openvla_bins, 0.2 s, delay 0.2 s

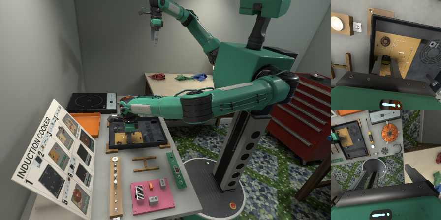R -71 -439 1083, -12 86 50, -24 -52 82, 110. L -195 157 930, -11 85 51, -24 -52 82, 25. Base. Camera 661, 12 -86 -50

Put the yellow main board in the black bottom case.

128 128 128 128 128 128 255 128 128 129 128 127 129 98 128 128 128
